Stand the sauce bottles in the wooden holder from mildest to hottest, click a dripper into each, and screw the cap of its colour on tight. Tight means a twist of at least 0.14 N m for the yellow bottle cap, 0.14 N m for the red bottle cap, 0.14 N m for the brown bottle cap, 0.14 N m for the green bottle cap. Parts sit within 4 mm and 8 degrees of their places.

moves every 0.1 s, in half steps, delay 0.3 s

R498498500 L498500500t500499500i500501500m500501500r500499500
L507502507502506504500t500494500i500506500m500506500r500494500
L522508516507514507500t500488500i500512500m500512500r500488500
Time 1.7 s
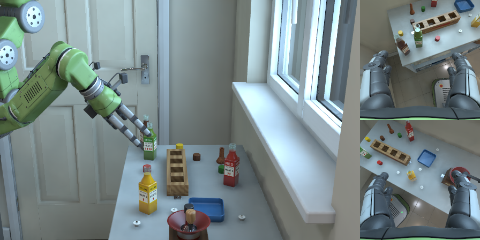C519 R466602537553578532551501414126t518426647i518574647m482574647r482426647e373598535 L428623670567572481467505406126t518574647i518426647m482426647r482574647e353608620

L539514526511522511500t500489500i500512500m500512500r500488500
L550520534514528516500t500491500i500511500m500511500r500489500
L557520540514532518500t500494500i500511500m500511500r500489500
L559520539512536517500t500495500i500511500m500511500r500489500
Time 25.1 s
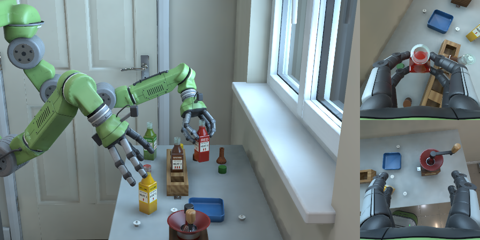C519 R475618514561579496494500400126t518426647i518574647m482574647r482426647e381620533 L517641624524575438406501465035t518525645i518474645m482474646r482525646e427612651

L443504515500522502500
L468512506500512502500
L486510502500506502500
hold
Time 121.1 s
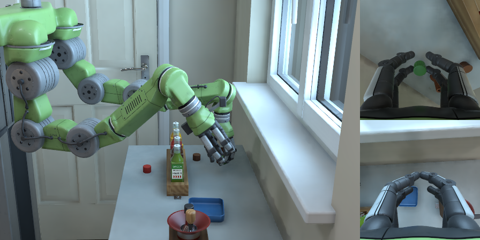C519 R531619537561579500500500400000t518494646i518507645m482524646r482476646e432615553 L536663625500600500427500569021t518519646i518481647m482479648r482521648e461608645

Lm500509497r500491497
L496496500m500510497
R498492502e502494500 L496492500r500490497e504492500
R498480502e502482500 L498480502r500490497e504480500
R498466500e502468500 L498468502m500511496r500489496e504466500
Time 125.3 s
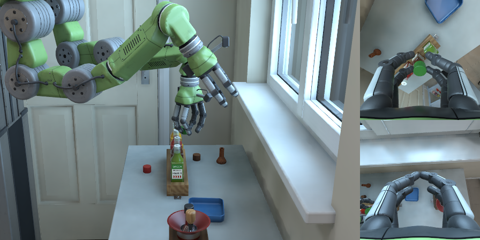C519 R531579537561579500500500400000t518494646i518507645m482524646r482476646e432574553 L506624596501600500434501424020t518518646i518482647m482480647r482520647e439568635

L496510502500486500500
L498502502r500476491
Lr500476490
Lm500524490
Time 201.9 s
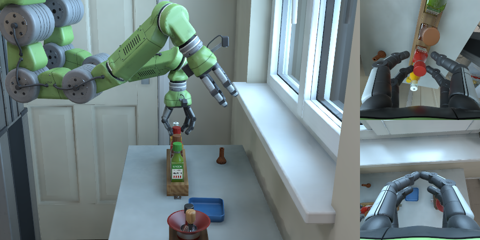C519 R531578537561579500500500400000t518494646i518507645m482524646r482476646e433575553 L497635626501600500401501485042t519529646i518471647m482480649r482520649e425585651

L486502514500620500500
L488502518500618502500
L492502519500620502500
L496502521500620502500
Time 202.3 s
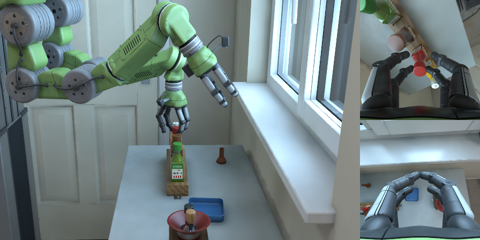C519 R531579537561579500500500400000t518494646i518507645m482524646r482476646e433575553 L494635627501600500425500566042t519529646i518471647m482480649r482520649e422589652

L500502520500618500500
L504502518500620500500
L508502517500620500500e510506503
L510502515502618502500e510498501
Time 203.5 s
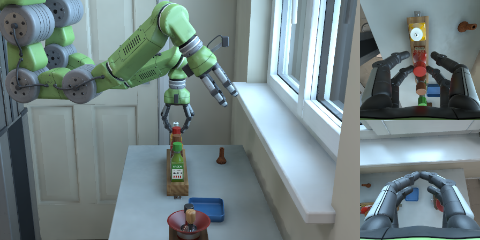C519 R531579537561579500500500400000t518494646i518507645m482524646r482476646e433575553 L497636635500600500599500483042t519529646i518471647m482480649r482520649e426595653

L503500496500554498500
hold
hold
hold
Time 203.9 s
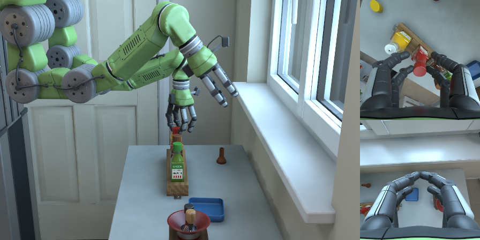C519 R531579537561579500500500400000t518494646i518507645m482524646r482476646e432574553 L500636633500600500559500419042t519529646i518471647m482480649r482520649e429596652

Lm500507498r500493498
Lm500501500r500499500
L498502500500500500500t500501500i500499500m500499500r500501500
Lt500502500i500498500m500499500r500502500
L498500502t500503500i500497500m500498500r500502500
Lt500504500i500496500m500497500r500503500
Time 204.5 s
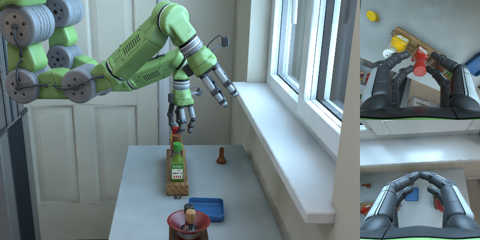C519 R531579537561579500500500400000t518494646i518507645m482524646r482476646e432574553 L501636633500600500552500414042t519529646i518471647m482479649r482521649e430597652

Lt500501500i500498500
Lt500499500i500501500m500496499r500504499
L496498502498482502500t500497500i500503500m500493498r500507498
L493500505495454505500t500497500i500503500m500495498r500505498
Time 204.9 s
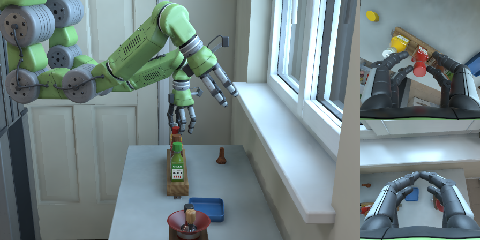C519 R531579537561579500500500400000t518494646i518507645m482524646r482476646e432574553 L501636633500600500552500414049t519533646i518468647m482476649r482524649e429597652

L489502507493426507500
L485502508491410507500m500500499
L484500504487400508500i500501500
L484500502485398506500
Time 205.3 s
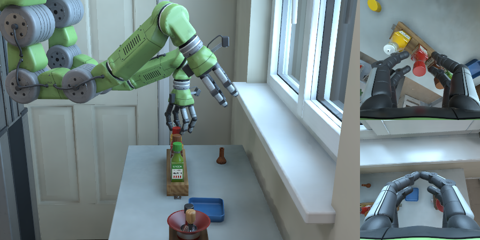C519 R531579537561579500500500400000t518494646i518507645m482524646r482476646e432574553 L500636633498600498569500428044t519530646i518470647m482470647r482529647e429596653

L486500498484398502500r500499500
L487500495486398500500
L489500495485398496500
L491500493485398494500
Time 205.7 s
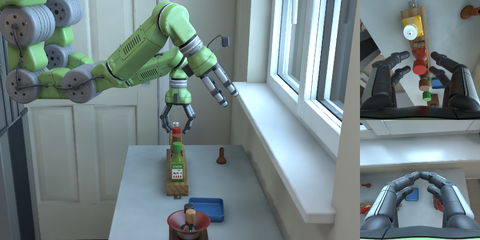C519 R531579537561579500500500400000t518494646i518507645m482524646r482476646e432574553 L497637633499599487600500491043t519529646i518471647m482471647r482530647e425593656

L493500493487400491500
L495500493489400489500
L497498492493404489500
L497498494495414489500
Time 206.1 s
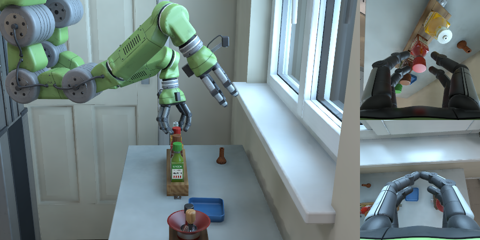C519 R531579537561579500500500400000t518494646i518507645m482524646r482476646e432574553 L496637632515597481579500561043t519529646i518471647m482471647r482529647e415595658

L500500496495438491500
L500500498497470494500
hold
hold
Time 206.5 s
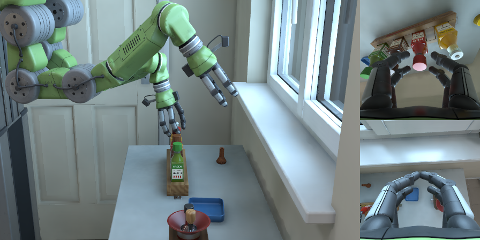C519 R531578537561579500500500400000t518494646i518507645m482524646r482476646e433574553 L496637631532594492525499597042t519529646i518471647m482471647r482529647e406597658

hold
Lt500482500i500510501m500510501r500490501
Lt500481500i500511501m500511501r500489501
Lt500480499i500512500m500511500r500488500
Li500513499m500513499r500487499
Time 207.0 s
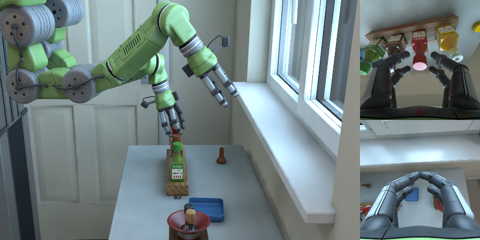C519 R531579537561579500500500400000t518494646i518507645m482524646r482476646e433574553 L497636630534594494518500598042t519529646i518471647m482471647r482529647e404597658

Lt499490498i500513498m500513498r500487498
Lt499490497i500514497m500513497
Lt498488496i500515495m500514496r500493498
Lt498488495i500516495m500515496r500490497
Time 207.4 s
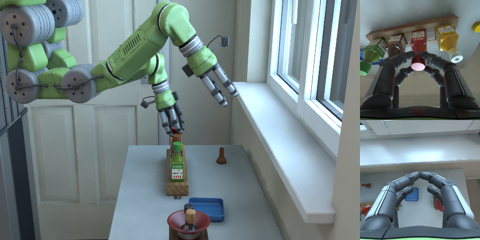C519 R531579537561579500500500400000t518494646i518507645m482524646r482476646e432574553 L496636630534594494518500598009t519508646i518483648m482483647r482516647e404597658

Lt498488494r500486495
Lt498487492i500513495r500482492
Lt498489492i499511496r500481491
hold
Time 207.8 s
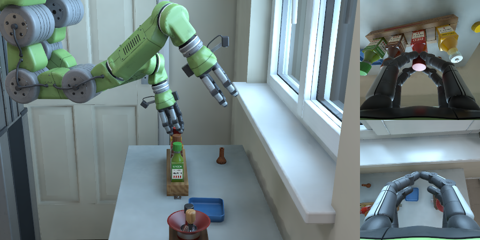C519 R531578537561579500500500400000t518494646i518507645m482524646r482476646e433574553 L496636630534594494518500598002t518507647i518489648m482487648r482511647e404597658

hold
L498500502500520500500
L498500504500544500500
L499500506500560500500
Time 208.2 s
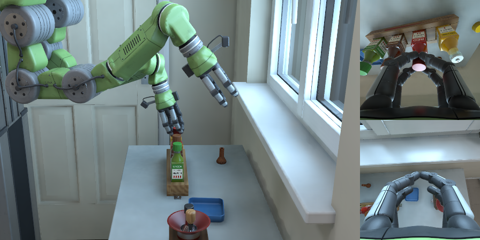C519 R531579537561579500500500400000t518494646i518507645m482524646r482476646e433574553 L496637630534594494518500598000t518505645i518489648m482487649r482510647e404597658

L499498506500566500500
L500498504500568500500
L500498504500570498500
L500498502500570498500
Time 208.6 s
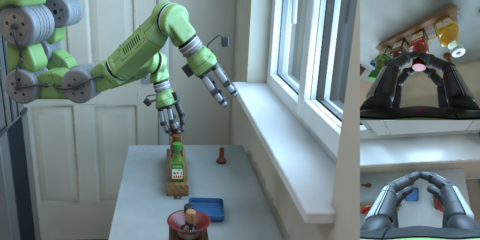C519 R531578537561579500500500400000t518494646i518507645m482524646r482476646e432574553 L496637630530594483548501588000t518504644i518489648m482487649r482509647e405597659

L500498502502570500500
L502498502502570500500
L502498502500570500500
L502498502500570498500
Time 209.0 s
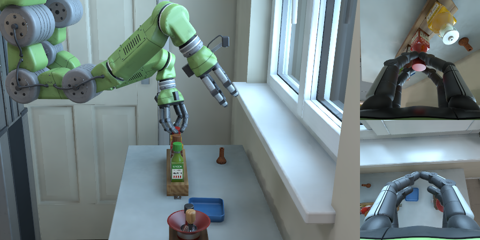C519 R531579537561579500500500400000t518494646i518507645m482524646r482476646e432574553 L496637631518594470585501553000t518504644i518489648m482487649r482510647e410597660

L500498502500570498500t500506504r500494497
L500498500500570498500t499510506r500491496
L500498500500568500500t498513507m500511496r500487494
L502498500500562500500t495513506i499511496m501505498r500483492
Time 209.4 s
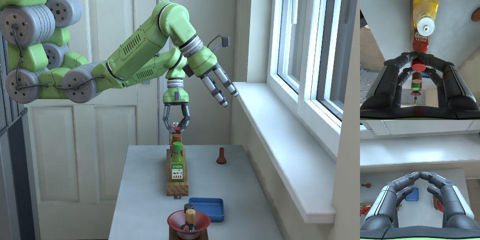C519 R531579537561579499500500400000t518494646i518507645m482524646r482476646e432574553 L497637631501594466600501505000t519502643i518489648m482488649r482510647e419595659

L502500498498554500500t493513504i499512495m501501499r500481491
L502500498498540498500t490516504m502499500
L500500498498526498500t497504499r500492497
L498498498498514500500t496508500r500490496
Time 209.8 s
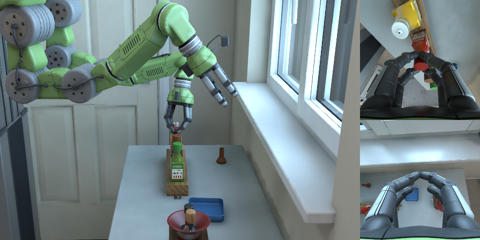C519 R531578537561579499500500400000t518494646i518507645m482524646r482476646e432574553 L497637631486594469592501460000t521503646i518490648m482494648r482511647e429591658

Lt494510501r500488495
Lt492513503
Lt490514505
Lt495519503i500491500m500490500r500507500
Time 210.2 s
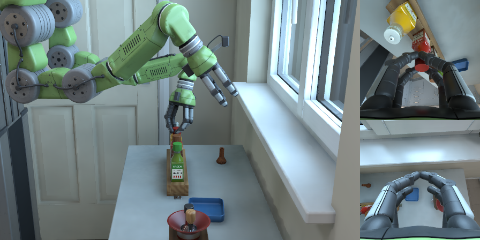C519 R531578537561579499500500400000t518494646i518507645m482524646r482476646e432574553 L496637631480594471584501446000t520503643i518492647m482494648r482514648e432589657

Lt500519501i500491500m500491499r500510499
Lt502515498i500490500m500491499r500509498
Lt503515497i500488501m500489500r500508497
Lt503517498i500487501m500487501r500506497
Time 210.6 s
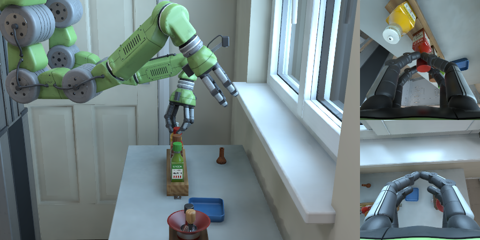C519 R531579537561579499500500400000t518494646i518507645m482524646r482476646e432574553 L497637631481594471584501446003t518510644i518491646m482489648r482524649e433589657

Lt502518500i500487501r500502499
Lt499506504i500491500m500494500r500497500
Lt498498505m500497499
Lt497493504
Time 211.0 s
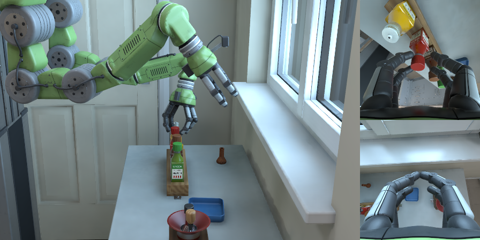C519 R531578537561579500500500400000t518494646i518507645m482524646r482476646e432574553 L497637630481594471584501446037t521530641i518477647m482476648r482534646e433589657

Lr500498500
hold
hold
hold
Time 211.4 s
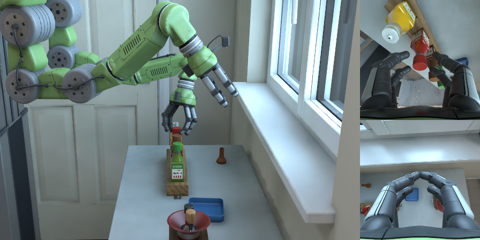C519 R531579537561579500500500400000t518494646i518507645m482524646r482476646e432574553 L497637631481594471584501446045t519531646i518471647m482471647r482530647e433589657

L502472504502496500500m500499500
L513452509504488502500
L543462523511464507500e540454501
Re502502500 L571488540520440512500e561456505
Re504500500 L581510555524424513500e563474509
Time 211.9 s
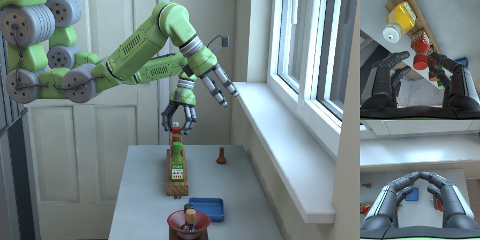C519 R531579537561579500500500400000t518494646i518507645m482524646r482476646e432574553 L497635631481594471585501447043t518530646i518470647m482471647r482530647e433588657

Re502498500 L574528564525416511500e554490512
L549538577525412509500
Re506504499 L520546586525410507500e508502513
L493552591523412503500
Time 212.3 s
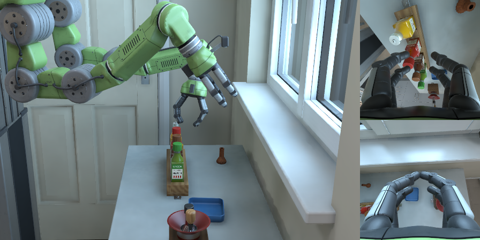C519 R531579537561579500500500400000t518494646i518507645m482524646r482476646e432574553 L510631638484596476598512482043t518530646i518470647m482470647r482530647e443580659

L479554593522416501500
L466560591520416502500
L458560584518416500500
L444560571518416498500
